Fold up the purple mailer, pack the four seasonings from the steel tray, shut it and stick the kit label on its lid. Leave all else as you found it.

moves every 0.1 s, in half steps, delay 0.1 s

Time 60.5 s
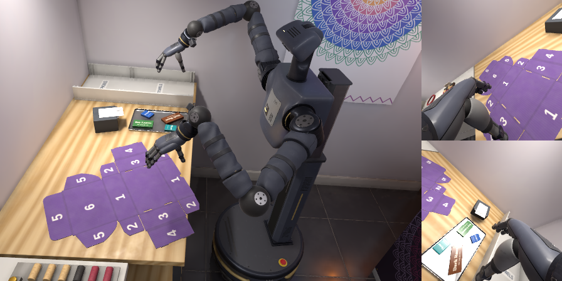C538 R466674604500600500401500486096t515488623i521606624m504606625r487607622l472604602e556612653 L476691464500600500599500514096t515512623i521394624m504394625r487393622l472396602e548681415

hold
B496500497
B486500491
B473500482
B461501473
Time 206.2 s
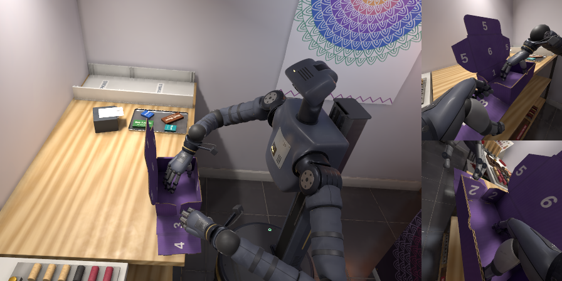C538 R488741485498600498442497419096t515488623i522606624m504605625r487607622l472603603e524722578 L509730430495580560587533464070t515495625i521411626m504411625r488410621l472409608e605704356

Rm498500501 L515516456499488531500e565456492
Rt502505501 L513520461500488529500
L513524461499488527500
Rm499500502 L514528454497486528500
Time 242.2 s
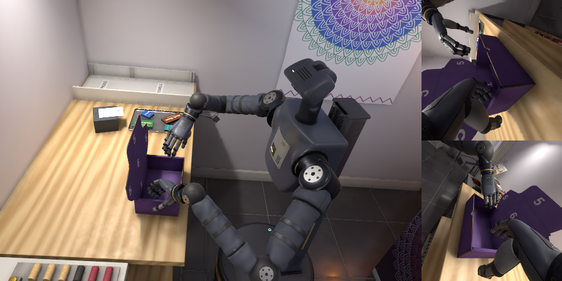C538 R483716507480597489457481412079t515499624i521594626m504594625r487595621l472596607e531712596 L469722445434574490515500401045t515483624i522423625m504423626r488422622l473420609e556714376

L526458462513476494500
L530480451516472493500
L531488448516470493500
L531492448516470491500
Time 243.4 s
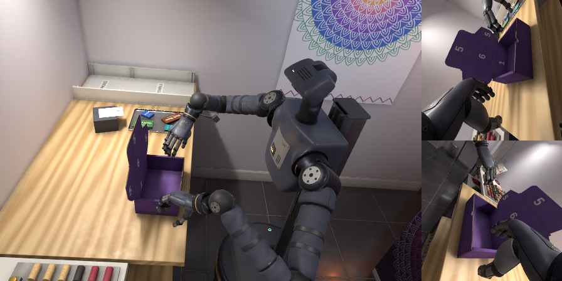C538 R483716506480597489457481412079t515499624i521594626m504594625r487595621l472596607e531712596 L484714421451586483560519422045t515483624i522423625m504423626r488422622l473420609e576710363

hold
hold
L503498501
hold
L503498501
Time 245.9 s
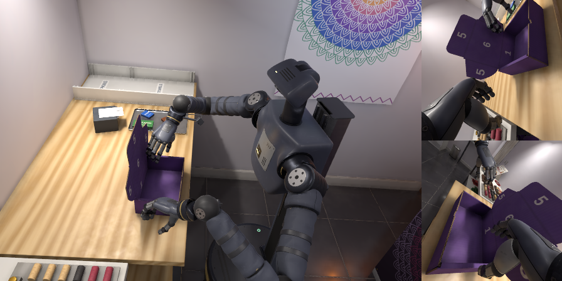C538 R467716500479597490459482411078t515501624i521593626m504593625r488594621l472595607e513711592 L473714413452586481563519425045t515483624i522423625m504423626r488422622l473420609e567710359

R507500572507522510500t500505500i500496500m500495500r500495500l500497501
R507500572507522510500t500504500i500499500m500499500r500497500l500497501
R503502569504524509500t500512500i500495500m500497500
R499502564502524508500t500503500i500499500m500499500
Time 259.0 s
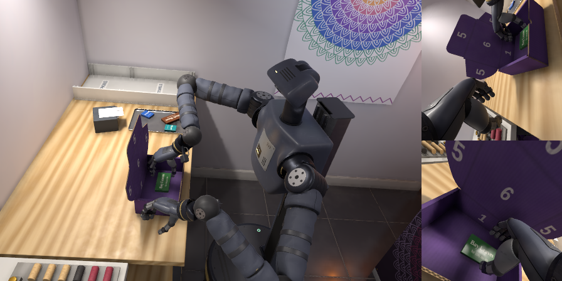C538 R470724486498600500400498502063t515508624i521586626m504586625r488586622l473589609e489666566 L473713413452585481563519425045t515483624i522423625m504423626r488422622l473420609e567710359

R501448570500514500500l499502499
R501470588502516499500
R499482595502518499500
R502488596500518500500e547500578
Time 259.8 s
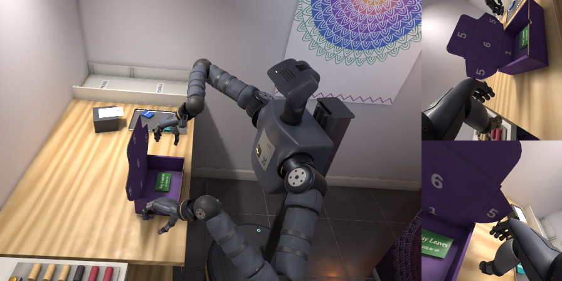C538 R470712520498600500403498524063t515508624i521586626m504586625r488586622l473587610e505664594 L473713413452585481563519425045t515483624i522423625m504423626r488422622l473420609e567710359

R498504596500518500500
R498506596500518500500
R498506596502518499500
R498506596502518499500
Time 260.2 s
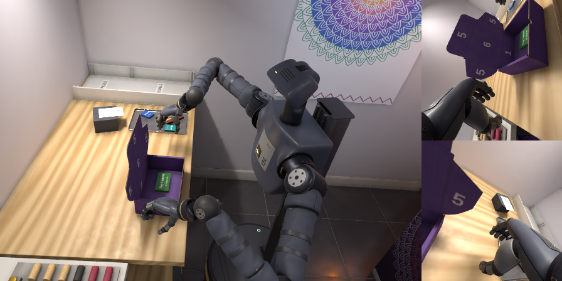C538 R470713543498600500408498539063t515508624i521586626m504586625r488586622l473587610e524669611 L473713413452585481563519425045t515483624i522423625m504423626r488422622l473420609e567710359

R498506596500518500500
R499506595500518500500
R499504595500520500500
R498504596500520500500
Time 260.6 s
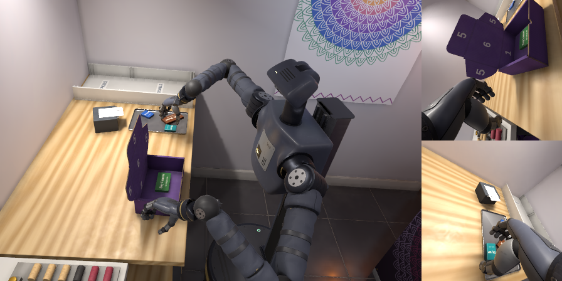C538 R469714562499600500413499550063t515508624i521586626m504586625r488586622l473587610e536673617 L473713413452585481563519425045t515483624i522423625m504423626r488422622l473420609e567710359

R497506594502518499500
R498506596503518501500
R498508596501518502500
R498514591500520500500
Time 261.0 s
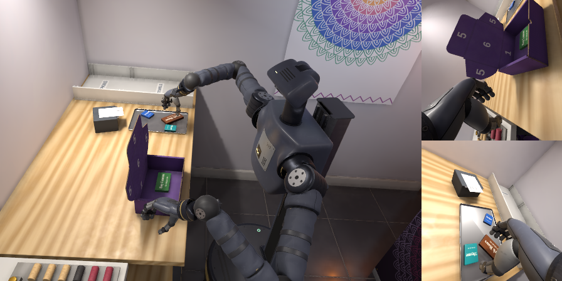C538 R469715583499600501422499562063t515508624i521586626m504586625r488586622l473587610e549676621 L473713413452585481563519425045t515483624i522423625m504423626r488422622l473420609e567710359

R498526582500522500500
R499550555500520500500
R500564524501516502500
R500544504503510501500
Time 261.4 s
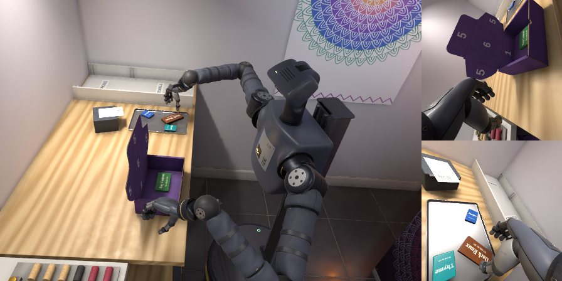C538 R468722600499600500432499573063t515508624i521586626m504586625r488586622l473587610e556677623 L473713413452585481563519425045t515483624i522423625m504423626r488422622l473420609e567710359

R499516498
hold
hold
R499524498t500499500m500501500r500501500l500502499
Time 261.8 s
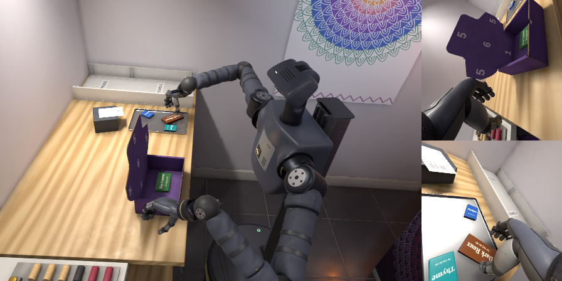C538 R468728601499600502435498576063t515508624i521586626m504586625r488586622l473587610e555676623 L473713413452585481563519425045t515483624i522423625m504423626r488422622l473420609e567710359

R498548496
R499550498
R500540500l499503499
R502528499l499503499
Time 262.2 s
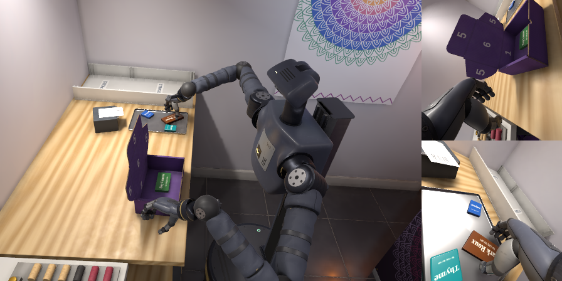C538 R468737601499600502435498576064t515507624i521586626m504587625r488587622l473586610e554676622 L473713413452585481563519425045t515483624i522423625m504423626r488422622l473420609e567710359

R502518499
R500510500
Rl499503499
hold
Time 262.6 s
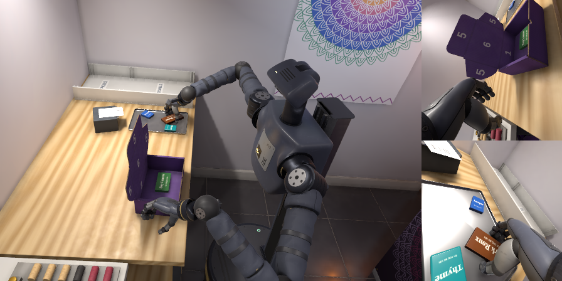C538 R468740601499600502435498576065t515507624i521586626m504587625r488587622l473585610e553676622 L473713413452585481563519425045t515483624i522423625m504423626r488422622l473420609e567710359

Rt500501500
Rt500505500i500497500m500496500r500496500l499502499
Rt500506500m500495500r500495500l499501499
Ri500497500m500495500r500495500l499502499
Rt500505500i500496500m500495500r500495500l499503498
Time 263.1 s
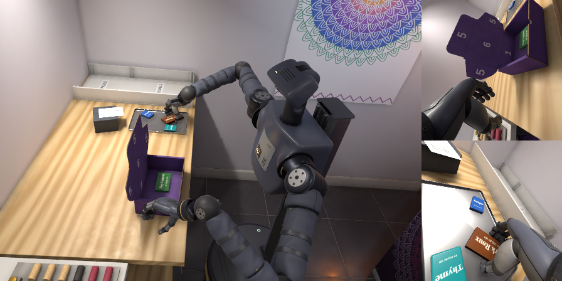C538 R468740600499600501435498576058t515510624i521583626m504582625r488582622l473583611e553676622 L473713413452585481563519425045t515483624i522423625m504423626r488422622l473420609e567710359

Rt500505500i500496500m500495500r500495500l499503498
Rt500505500i500496500m500495500r500495500l499503498
Rt500505500i500494500m500495500r500495500l499508498
Rt500500501m500499500r500495500
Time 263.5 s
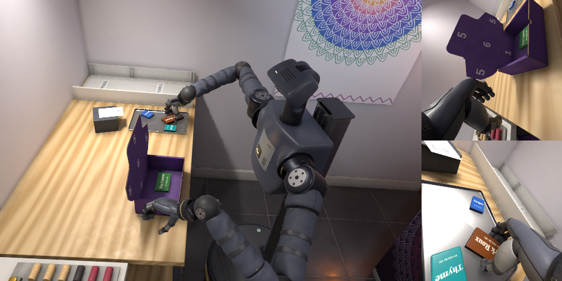C538 R468740600499600501435498576051t515512624i521579626m504577626r488577622l473583611e553676622 L473713413452585481563519425045t515483624i522423625m504423626r488422622l473420609e567710359

Rt501500500i500494500r499500500
Rt500505499i500498499m500498499r500499500
Rt500511499i500496499m500497499
R500502500500498500500t501516498i500494499m500496499r500498499
R500496500
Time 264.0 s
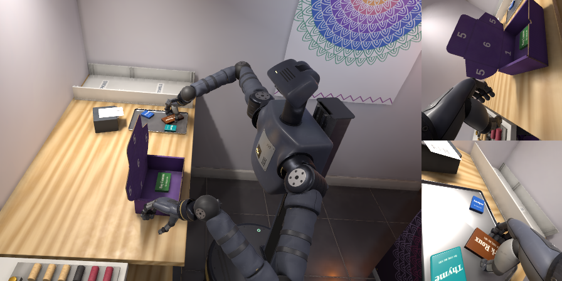C538 R468740601499600501435498576049t515512624i521576625m504576625r487576622l472590609e553676622 L473713413452585481563519425045t515483624i522423625m504423626r488422622l473420609e567710359

R500474500i499493499
R498444501t500514499
R500418500500496500500
R500406496500490500500i500492499m500496500
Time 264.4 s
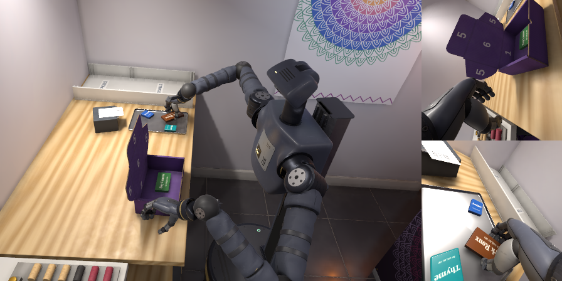C538 R468734601499600501435498576047t516514624i521576626m504576625r487575621l472590609e554676622 L473713413452585481563519425045t515483624i522423625m504423626r488422622l473420609e567710359

R501416473500484500500
R502434446500478500500
R501460420500478500500
R502482404500480500500
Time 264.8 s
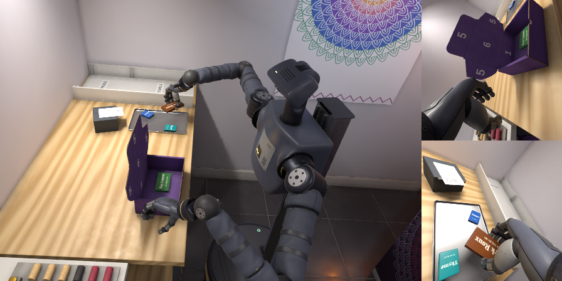C538 R468715593499600501425498566047t516514625i521576626m504576626r487576621l472590609e553676622 L473713413452585481563519425045t515483624i522423625m504423626r488422622l473420609e567710359

R503494400500482500500
R503496400500482500500
R502496398500480500500t499513498m500496499
R503496400499480498500
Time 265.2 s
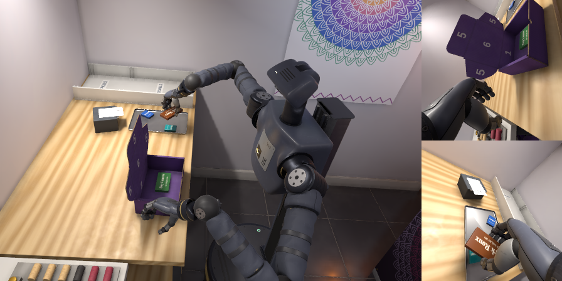C538 R469714570498600501416498555047t516514625i521576626m504576626r487575621l472590609e539675619 L473713413452585481563519425045t515483624i522423625m504423626r488422622l473420609e567710359

R503494400499482498500e429486469
R503494400500482500500e423482462
R503494400500480500500e422486454
R503496400497480499500e423490447
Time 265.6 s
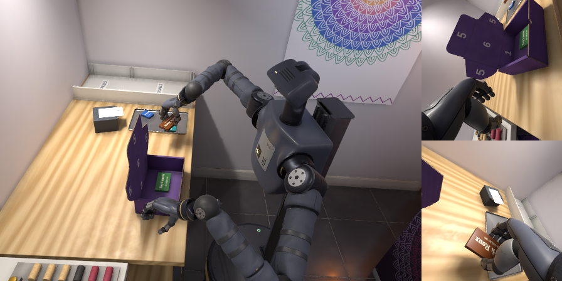C538 R469713551498600501410498544047t515514624i521576626m504576626r487576621l472590609e527672613 L473713413452585481563519425045t515483624i522423625m504423626r488422622l473420609e567710359

R503496400498482501500e426486444
R503496400500482500500
R501496401500480500500
R500498399498480501500
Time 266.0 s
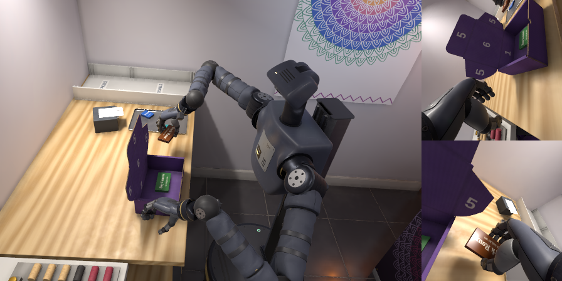C538 R470712529498600501405498530047t515514624i521576626m504576626r487576621l472590609e510670600 L473714413452585481563519425045t515483624i522423625m504423626r488422622l473420609e566711359

R501506401500482500500
R501508401500482500500
R499510402498480501500e453500421
R500512403498480501500e460498422
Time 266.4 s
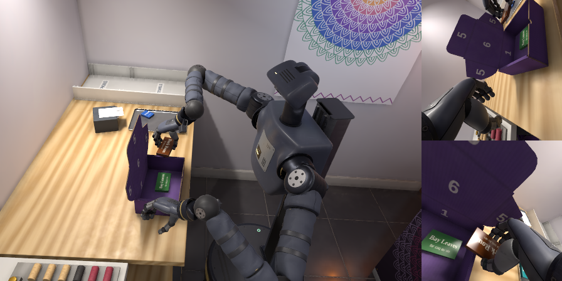C538 R470713507498600501401498516047t515514624i521576626m504576626r487576621l472590609e496669583 L473713413452585481563519425045t515483624i522423625m504423626r488422622l473420609e566711359

R500512408500482500500e465498424
R500512419499484498500
R500506452
R500500485498498501500
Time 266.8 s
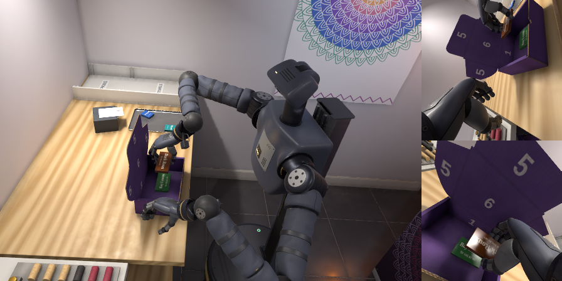C538 R470716487499600501400499502047t515514624i521576626m504576626r487576621l472590609e489669567 L473714413452585481563519425045t515483624i522423625m504423626r488422622l473420609e567710359

hold
hold
hold
hold
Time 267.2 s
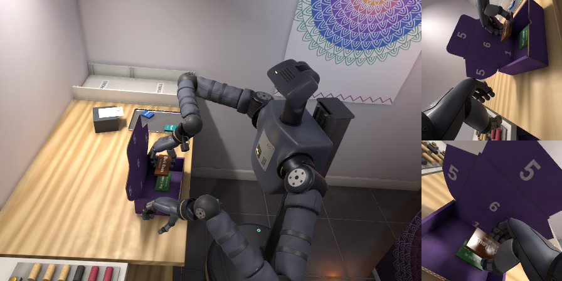C538 R470716485499600500400499501047t515514624i521576626m504576626r487576621l472590609e488669565 L473713413452585481563519425045t515483624i522423625m504423626r488422622l473420609e567710359

R502532499
R504562500
R504572500500502500500
R502566499e498530496
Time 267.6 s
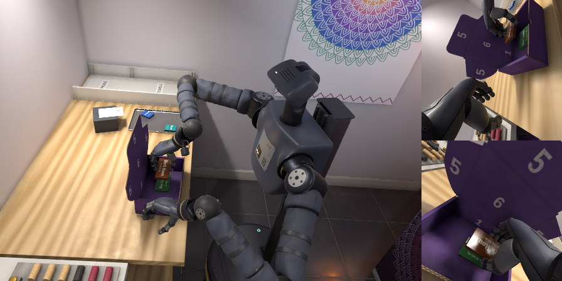C538 R470725485499600500400499502047t515514624i521576626m504576626r487576621l472590609e488675565 L473713413452585481563519425045t515483624i522423625m504423626r488422622l473420609e567710359

R500554500
R500540500
R500526500
R501518502
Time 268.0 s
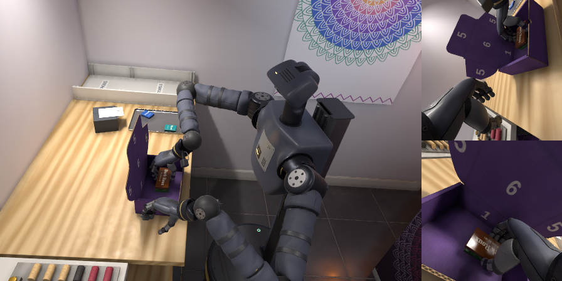C538 R470735484499600500400499502047t515514624i521576626m504576626r487576621l472590609e488679564 L473713413452585481563519425045t515483624i522423625m504423626r488422622l473420609e566710359

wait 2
R500500500
hold
Rt499510499i500495499r500499500
Rt500504500i500498500m500499500r500499500
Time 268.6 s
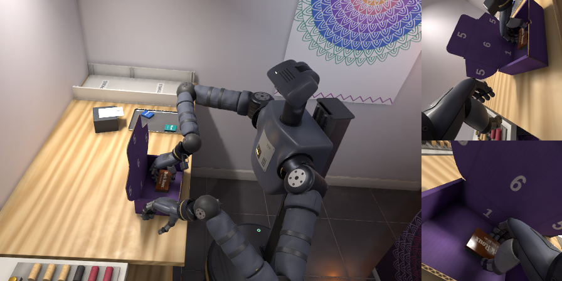C538 R470737484499600500400499502050t515512624i521577626m504577626r487576621l472590609e488680564 L473713413452585481563519425045t515483624i522423625m504423626r488422622l473420609e566710359

Rt500499500i500501500m500501500r500501500l500501500
Rt500498500i500502500m500502500r500502500l500502499
Rt500497500i500503500m500504500r500504500l500504499
Rt500496500i500504500m500504500r500505500l500505498
Rt500490500i500513500m500513500r500513500l500508497
Rt500493500i500511500m500511500l500506497
Rl500502499
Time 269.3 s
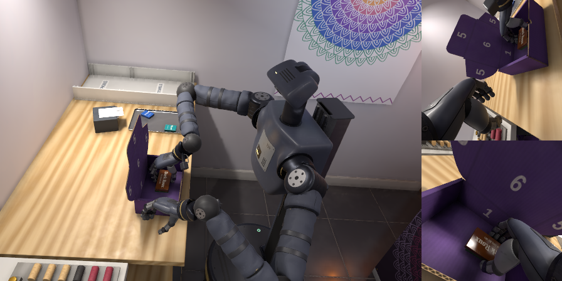C538 R470737484499600500400499502067t515505625i521586626m504586626r487586622l472597606e488680564 L473713413452585481563519425045t515483624i522423625m504423626r488422622l473420609e566710359

Rl500499500
R500494500l500498501
R500458500t500501500l500498501
R500418504t500501500l499499501e501454506 Le501500502
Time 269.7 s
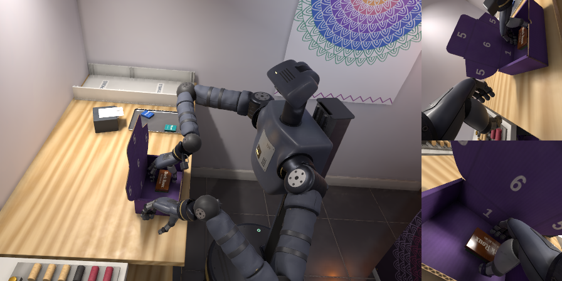C538 R470737484499600500400499502073t515503624i521590626m504590626r487591621l473594607e488680564 L473713413452585481563519425045t515483624i522423625m504423626r488422622l473420609e566710359

R501404517e507446519
R501414537e515454537
R501440565e528470566
R501466590501502497500e541486589
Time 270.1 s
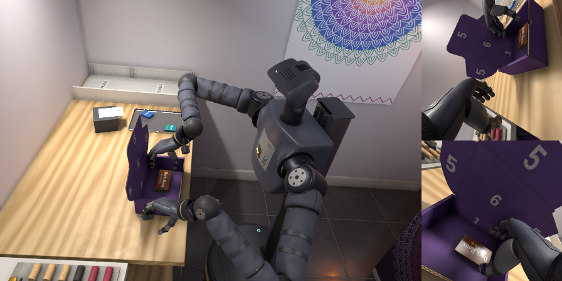C538 R470718488498600500400498502072t515503624i521590626m504590626r487591621l472593608e489670569 L473713413452585481563519425045t515483624i522423625m504423626r488422622l473420609e567710359

R502480600e552494595
R502486600500502500500
R502490600500502500500
R500494601
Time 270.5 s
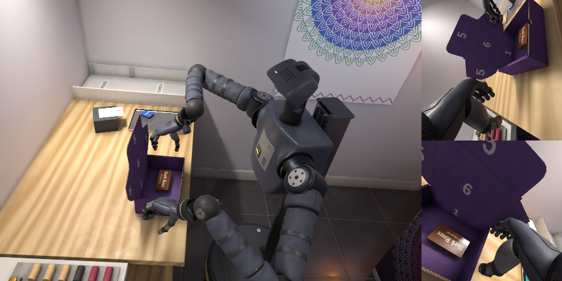C538 R471713509499600500400499504072t515503624i521590626m504590626r487591621l472593608e500669589 L473713413452585481563519425045t515483624i522423625m504423626r488422622l473420609e567711359

R497500600502502499500
R496506601
R496508601499502498500
R496508601500504500500
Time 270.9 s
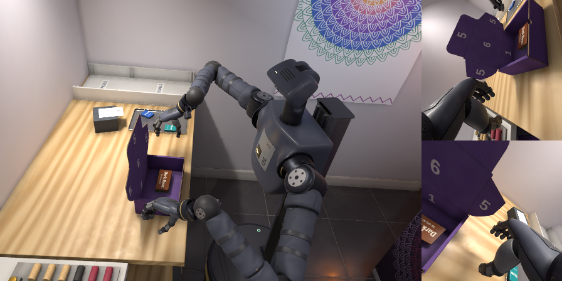C538 R470713531499600500400499505072t515503624i521590626m504590626r487591621l472593608e519672608 L473713413452585481563519425045t515483624i522423625m504423626r488422622l473420609e567710359

R496508601
R496508601500502500500
R497508600500502500500
R497510598
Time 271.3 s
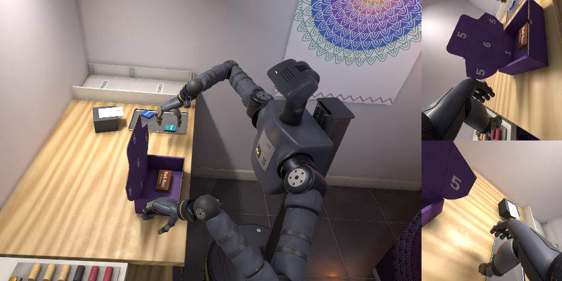C538 R469714554500600500400500507072t515503624i521590626m504590626r487591621l472593608e540675619 L473713413452585481563519425045t515483624i522423625m504423626r488422622l473420609e567710359

R497516598501504502500
R497528589e567508511
R499550560e542508505 Le501496497
R499566527500502500500e521504502
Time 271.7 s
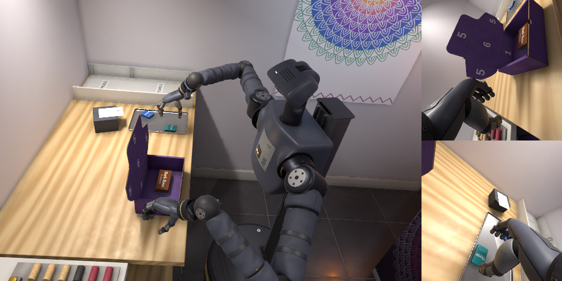C538 R468718575499600500400499509072t515503624i521590626m504590626r487591621l472593608e557676623 L473713413452585481563519425045t515483624i522423625m504423626r488422622l473420609e566711359

R499546507
hold
R500500500
hold
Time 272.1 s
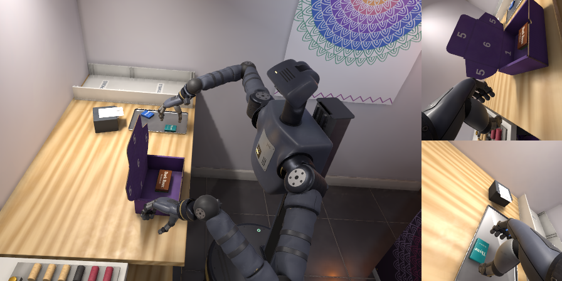C538 R468728578499600500400499510072t515503624i521590626m504591626r487591621l472593608e560676623 L473713413452585481563519425045t515483624i522423625m504423626r488422622l473420609e567710359

R500504500
R501526497500498500500
R501546497
R502548499500498500500
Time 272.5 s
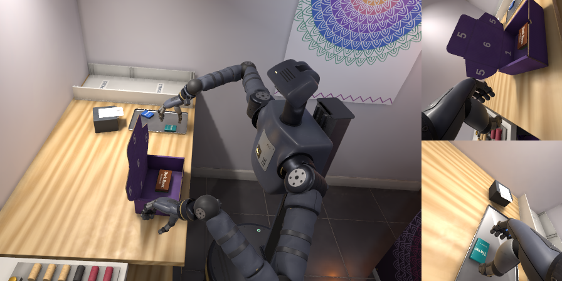C538 R469732578499600500400499509072t515503624i521590626m504591626r487591621l472593608e559676623 L473713413452585481563519425045t515483624i522423625m504423626r488422622l473420609e567710359

R501540502
R500528500
R500520500
R500510500
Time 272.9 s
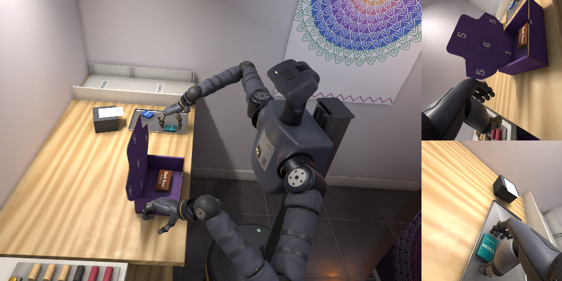C538 R469740578499600500400499508072t515503624i521590626m504591626r487591621l472593608e558676623 L473713413452585481563519425045t515483624i522423625m504423626r488422622l473420609e567710359

hold
hold
Rt500505500i500496500m500495500r500494500l500492501
hold
Rm500495500r500495500l500493501
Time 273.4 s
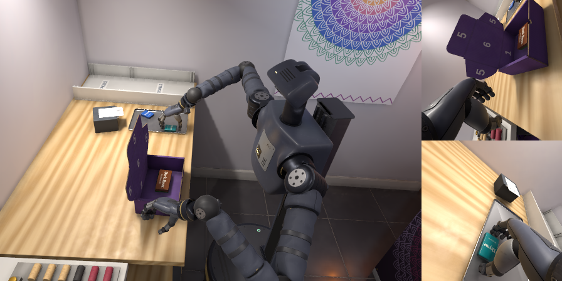C538 R469740578499600500400499508071t515504624i521589626m504590626r487589621l472590609e558676623 L473713413452585481563519425045t515483624i522423625m504423626r488422622l473420609e567710359

Rt500505500i500496500m500495500r500495500l500494500
Ri500496500m500495500r500495500
Rt500505500i500496500m500495500r500495500l500496500
Rt500505500i500496500m500495500r500495500l500495500
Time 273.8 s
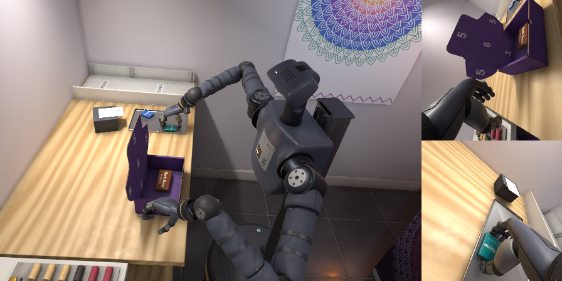C538 R469740578499600500400499508060t515508624i521584626m504583626r487582621l472580609e558676623 L473713413452585481563519425045t515483624i522423625m504423626r488422622l473420609e567710359

Rt500505500i500495500m500495500r500495500l500495500
Rt501500500i500495500m500500499r500495500l500495500
Rt500502500i500500499m500499500r500498500l500501500
Rt500508500i500498500m500498500
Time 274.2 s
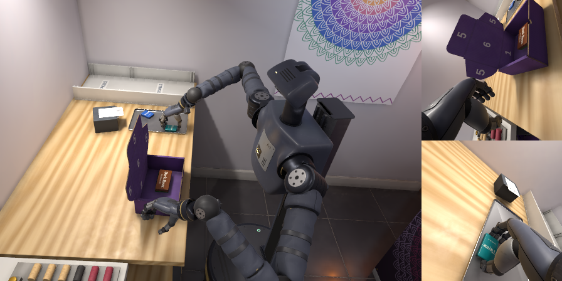C538 R469740578499600500400499508056t515509624i521579626m504580625r487575621l472574609e558676623 L473713413452585481563519425045t515483624i522423625m504423626r488422622l473420609e567710359

Rt501513499i500496499m500496499
Rt501515499i500494500
Rm500495499
R500488500t501514498i500492499m500494499r500498500l500499500
R498462501t501514499
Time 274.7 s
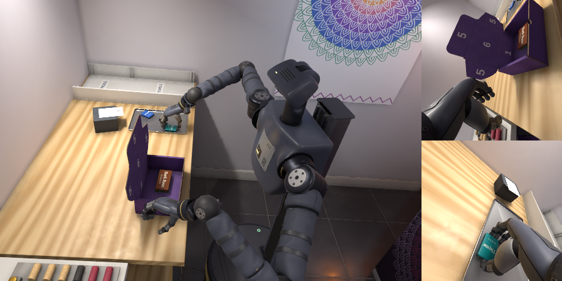C538 R469740578499600500400499508054t515511624i521580626m504580625r487575621l472576609e558676623 L473713413452585481563519425045t515483624i522423625m504423626r488422622l473420609e567710359

R498434501
R500416500
R501414488
R500420467500498500500
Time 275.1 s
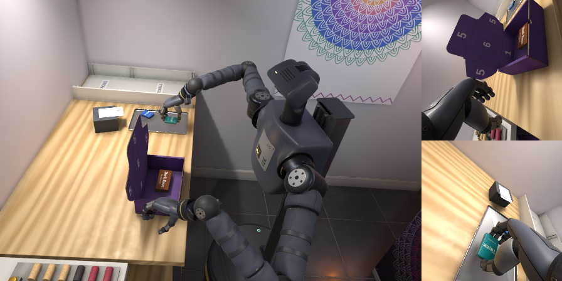C538 R469723578498600500400498508053t515511624i521579625m504580625r487573621l472576609e560676623 L473713413452585481563519425045t515483624i522423625m504423626r488422622l473420609e567710359

R500440443
R502468422501498497500
R502486409
R502494404
